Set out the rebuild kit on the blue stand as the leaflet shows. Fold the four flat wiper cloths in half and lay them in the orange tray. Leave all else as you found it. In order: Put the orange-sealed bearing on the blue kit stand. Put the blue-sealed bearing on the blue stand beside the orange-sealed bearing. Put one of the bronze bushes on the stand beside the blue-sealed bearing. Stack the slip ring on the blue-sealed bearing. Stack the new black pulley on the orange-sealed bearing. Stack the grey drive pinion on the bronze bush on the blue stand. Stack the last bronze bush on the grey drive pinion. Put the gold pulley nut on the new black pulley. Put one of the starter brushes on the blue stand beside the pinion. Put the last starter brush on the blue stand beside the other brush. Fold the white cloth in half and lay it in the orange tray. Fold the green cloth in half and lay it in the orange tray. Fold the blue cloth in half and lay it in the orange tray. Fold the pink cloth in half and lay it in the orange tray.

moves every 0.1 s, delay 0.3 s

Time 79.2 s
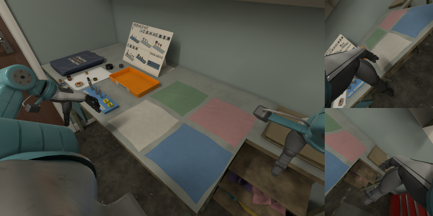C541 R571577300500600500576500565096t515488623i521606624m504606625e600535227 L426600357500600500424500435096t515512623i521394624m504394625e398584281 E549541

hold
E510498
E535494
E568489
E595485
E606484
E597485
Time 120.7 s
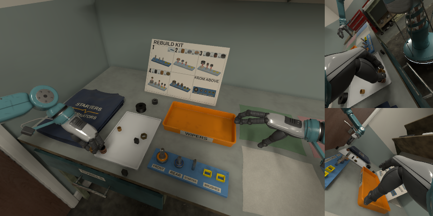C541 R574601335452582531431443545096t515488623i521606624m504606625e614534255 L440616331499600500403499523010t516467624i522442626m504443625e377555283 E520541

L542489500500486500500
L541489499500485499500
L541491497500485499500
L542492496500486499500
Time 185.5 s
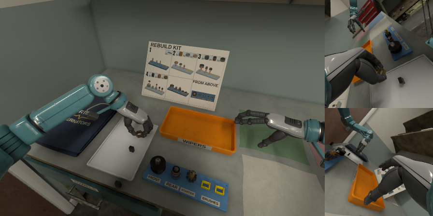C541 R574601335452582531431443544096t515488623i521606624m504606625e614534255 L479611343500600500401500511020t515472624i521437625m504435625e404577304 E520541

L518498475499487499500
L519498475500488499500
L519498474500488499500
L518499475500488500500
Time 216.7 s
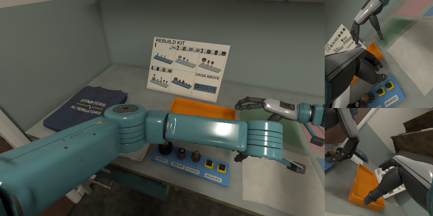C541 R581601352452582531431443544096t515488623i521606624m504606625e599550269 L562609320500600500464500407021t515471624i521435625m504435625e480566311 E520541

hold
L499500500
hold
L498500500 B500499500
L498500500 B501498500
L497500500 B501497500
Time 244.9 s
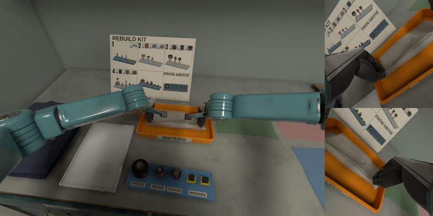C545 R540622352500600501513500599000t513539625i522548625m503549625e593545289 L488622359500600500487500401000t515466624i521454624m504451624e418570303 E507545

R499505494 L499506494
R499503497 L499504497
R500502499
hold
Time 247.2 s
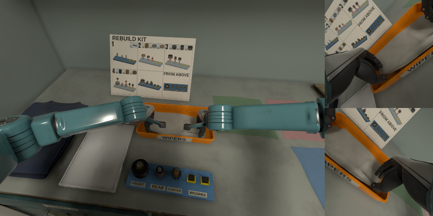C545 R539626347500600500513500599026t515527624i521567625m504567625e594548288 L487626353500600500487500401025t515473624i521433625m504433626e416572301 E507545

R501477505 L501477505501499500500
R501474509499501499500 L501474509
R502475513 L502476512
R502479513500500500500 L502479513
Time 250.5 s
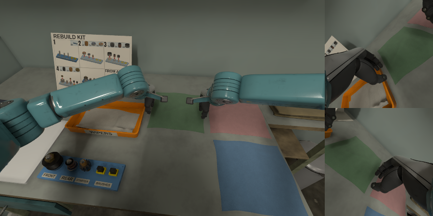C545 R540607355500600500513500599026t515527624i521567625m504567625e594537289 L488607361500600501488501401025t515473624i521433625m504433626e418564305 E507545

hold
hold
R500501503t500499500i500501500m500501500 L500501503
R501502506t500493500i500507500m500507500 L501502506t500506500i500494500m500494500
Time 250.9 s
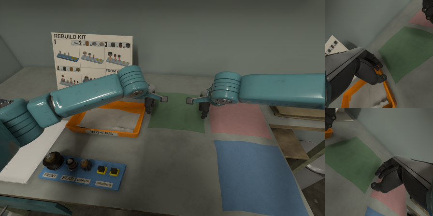C545 R540607355500600500513500599026t515527624i521567625m504567625e594537289 L488607361500600501488501401025t515473624i521433625m504433626e418564305 E507545

R503504511t500491500i500508500m500508500 L503504511t500509500i500491500m500492500
R504506517t500493500 L504505517
R505508524m500503500 L505507523
R506510528 L506509528
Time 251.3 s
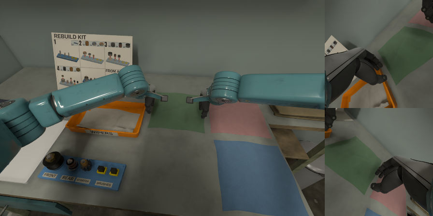C545 R540608356500600500513500599029t515525624i521569625m504569625e594538289 L488608363501600500488501401027t515474624i521432625m504432626e419564305 E507545

R506510530 L506511530
R506511531 L506512530
R506514529 L506514529
R505518526 L505517526
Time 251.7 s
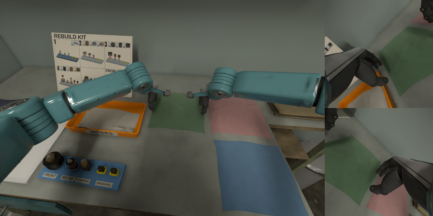C545 R543611367500600500513500599042t515518624i522575625m504575625e589541291 L491611373500600500488500401042t515482624i521424625m504425626e426565307 E507545

R504521520 L504520520
R503521513 L502521514
R502519508 L501519508
R501516505 L501516504500500500500
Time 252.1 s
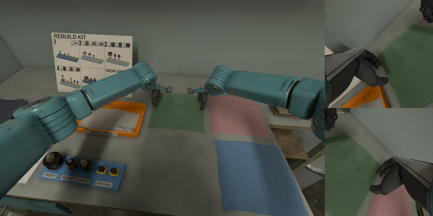C545 R545618378500600499513501599042t515518624i522575625m504576625e580547294 L493618385500600500488500401042t515482624i521424625m504425626e437565308 E507545

R500511503 L500512502
R499507501 L501507501
L500503501
hold
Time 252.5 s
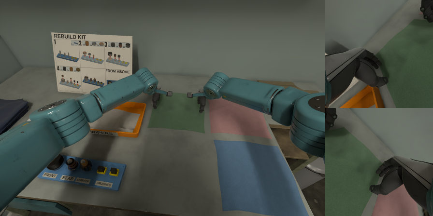C545 R546625381500600500513500599042t515518624i522575625m504576625e573553295 L494625388500600500487500401042t515482624i521424625m504425626e444566308 E507545

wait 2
R501501500 L500501500
R501503500500499500500 L500503500
R501506500 L500505500
R500508500 L500507500
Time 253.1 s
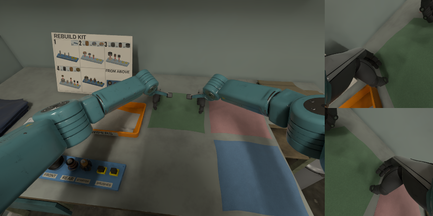C545 R546627382500600500513500599042t515518624i522575625m504576625e572555295 L494627388500600500487500401042t515482624i521424625m504425626e446567308 E507545

R499508500 L500508499500501501500
R500507500 L500507499
R500505500 L500505500
R500503500 L500503500
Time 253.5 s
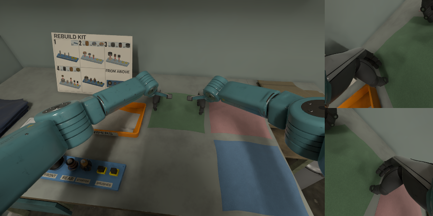C545 R546629382500600500512500599042t515518624i522575625m504576625e572556295 L494629388501600500487500401042t515482624i521424625m504425626e446568307 E507545

Lm500499500
hold
hold
R500502500 L500502500
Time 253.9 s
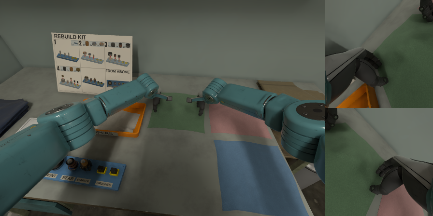C544 R546631382500600500512500599043t515518624i522575625m504575625e570557295 L494630388500600500487500401042t515482624i521424625m504425625e447568307 E507545

Lm500499500
Rt500503500i500498500m500498500 Lt500497500i500503500m500502500
Rt500506500i500495500m500496500 Lt500495500i500505500m500505500
hold
Ri500495500m500495500 Lt500495500i500505500m500505500
Rt501506500i500495500m500496500 Lt500495500i500506500m500505500
Ri500495500m500496500 Lt500495500i500506500m500505500
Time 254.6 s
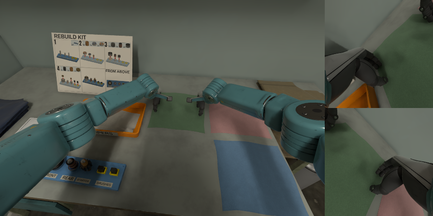C544 R546631382500600500512500599041t515519624i521573625m504574625e570557295 L494630389500600500487500401039t515481624i521426626m504427625e448568307 E507545

Rt501506500i500494500m500496500 Lt500495500i500507500m500505500
Rt501502500i500494500m500496501 Lt500495500i500507499m500505500
Ri500494499m500496500 Lt500495500i500508499m500505500
Ri500493499m500495500 Lt500495500i500508499m500505500
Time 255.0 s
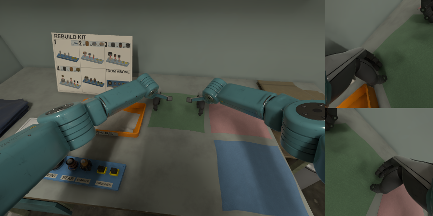C544 R546630382500600500512500599032t515521625i522568626m504568625e570557295 L494630389500600500487500401028t515475625i521430626m504434625e448568307 E507545

Ri499493500m500494500 Lt500495500i500502500m500505500
Rm500495500 Lt500494500m500505500
Ri500495500m500494500 Lt500494500i500498500m500505500
R500503500i500493500m500494500 Lt500493500m500505500
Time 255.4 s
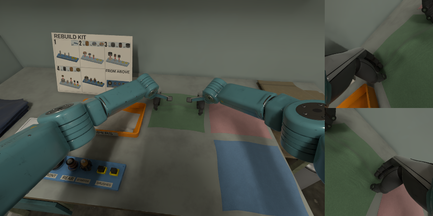C544 R546630382500600500512500599025t515522625i522561625m504563625e570557295 L494630389500600500487500401016t515470625i521437626m504440625e448568307 E507545

Rm500494500 Lt500491499m500505500
Ri500493499m500493499 Lt500490499m500506500
Ri500493498m500499499 Lt500489499m500506500
Rt500507499i500496499m500498499 Lt501490499m500505500
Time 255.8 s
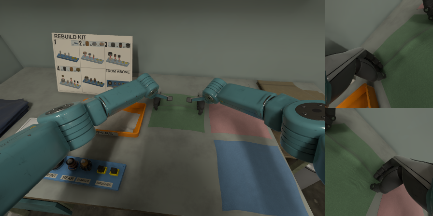C544 R546630382500600500512500599020t515523625i521556626m504559626e570557295 L494630388500600500486500401012t515468626i521435626m504445626e448568307 E507545

Rt500511498i499496498m500498499 Lt501492499m500501500
Rt501513498i499495498m500496499 Lt501492497i500504499m500503498
Rt501512498i499495498m500496499 Lt501489496i500507498m501505497
Lt501486495i500510498m501508497
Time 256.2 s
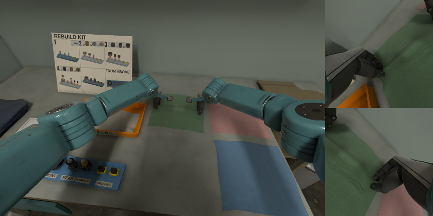C544 R546631382500600500512500599013t515525625i521549625m504555625e570557295 L494630389500600500486500401003t515461626i521435626m504450627e448568307 E507545

Rt501508498i500496499m500498499
Rm500498500
Rt501508498i500495498m500498500 L498503500500499500500
Rt501508498m500498500
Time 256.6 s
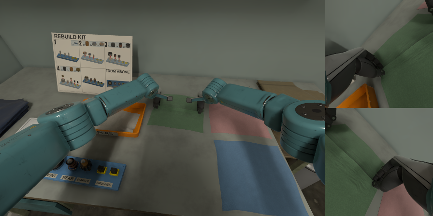C544 R546631382500600500512500599002t515532624i520546624m504551624e570557295 L494630389500600500486500401000t516457625i521441625m504450626e448568307 E507545

Rt501509498i499495498m500498500
hold
hold
Rt501509498
Rm500498500
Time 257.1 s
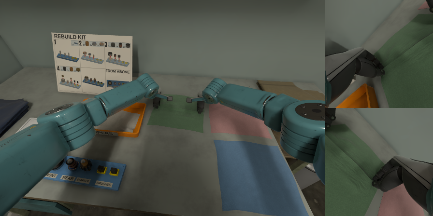C544 R546631382500600500512500599000t515533624i520546624m504548624e570557295 L494630389500600501487501401000t517457625i521441625m504451626e447568307 E507545

hold
R501500501m500498499 L499501500
R501497501t501510498 L499498500
R501491500 L499492500
R501485500t501510497 L499485500
R500479500 L500479500e492489505
R500475500m501498499 L500475501
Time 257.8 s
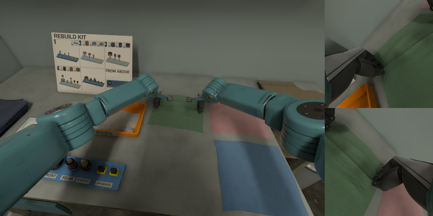C545 R546630382500600500512500599000t515533624i520546624m504547624e571557294 L494630388500600500487500401000t517456625i522441625m504452626e447568307 E507545

R500473500 L499473501
R500473500 L500473500
R500472500 L500473500
R500473500 L500472500
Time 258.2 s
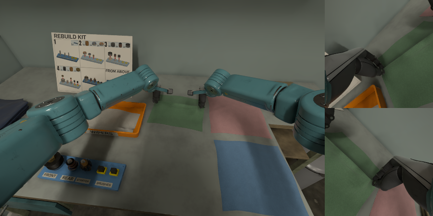C545 R546620382500600500512500599000t515534624i520546624m504547624e574552295 L494620388500600500487500401000t517455625i522441625m504453626e444564308 E507545

R501473499 L500473500
R500473500 L500473501
R500472500 L500473500499500500500
R500473500 L500472500
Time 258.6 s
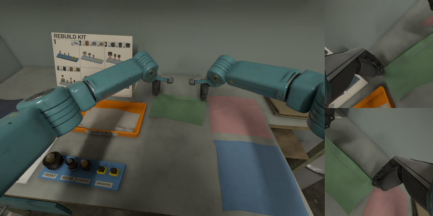C545 R546609382500600500512500599000t515534624i520546624m505547624e578545295 L494609388500600500487500401000t517455625i522441625m504453626e441560310 E507545

R500473499 L500473499
R500474498500501500500 L500473499
R500476497 L500476498e497486502
R499479497 L500479497e497487502
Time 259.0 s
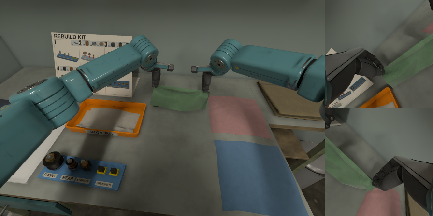C545 R546597382500600500512500599000t515534624i520546624m505547624e580538295 L494597388500600500487500401000t517455625i522441625m504453626e440555311 E507545

R500483496 L499484496
R500488496 L499488496
R500492496 L500492497
R500495497 L500495497
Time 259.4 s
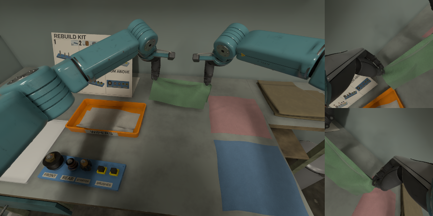C545 R546588381500600500513500599000t515534624i520546624m505547624e581533294 L494588388500600500487500401000t517455625i522441625m504453626e439549312 E507545

hold
L500499500
hold
hold
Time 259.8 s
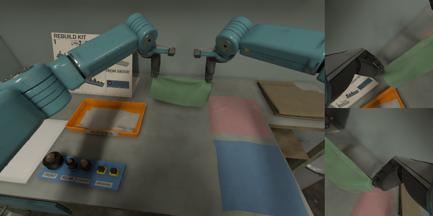C545 R546584379500600500513500599000t515534624i520546624m505547624e583531293 L494584386500600500487500401000t517455625i522441625m504453626e438548312 E507545

hold
hold
hold
hold
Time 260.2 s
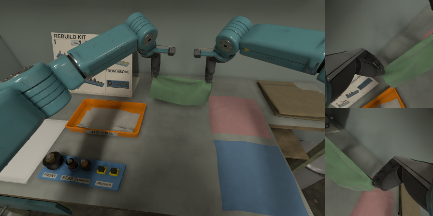C545 R546584379500600500513500599000t515534624i520546624m505547624e583530293 L494584386500600500487500401000t517455625i522441625m504453626e438548312 E507545

hold
hold
hold
hold
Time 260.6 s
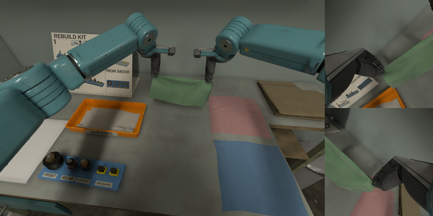C545 R546584379500600500513500599000t515534624i520546624m505547624e583530293 L494584386500600500487500401000t517455625i522441625m504453626e438548312 E507545

hold
hold
hold
hold
hold
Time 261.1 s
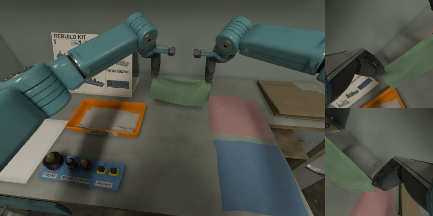C545 R546584379500600500513500599000t515534624i520546624m505547624e583531293 L494584386500600500487500401000t517455625i522441625m504453626e438548312 E507545

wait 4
B500501500
B500507500
B500518500
B500530500
B500541500
B499549500
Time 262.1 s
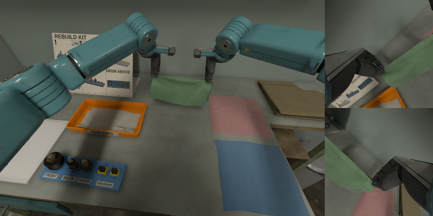C545 R545584379500600500513500599000t515534624i520546624m505547624e583531293 L494584386500600500487500401000t517455625i522441625m504453626e438548312 E507545

B499556500
B500561501
B500564501
B499564500
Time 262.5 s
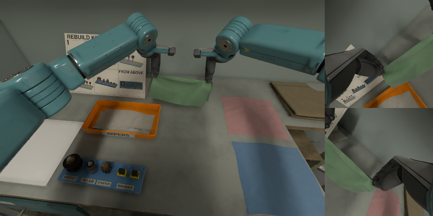C545 R546584379500600500513500599000t515534624i520546624m505547624e586530293 L494584386500600500487500401000t517455625i522441625m504453626e441548312 E507545

B499562500
B500558500
B500552500
B500544500
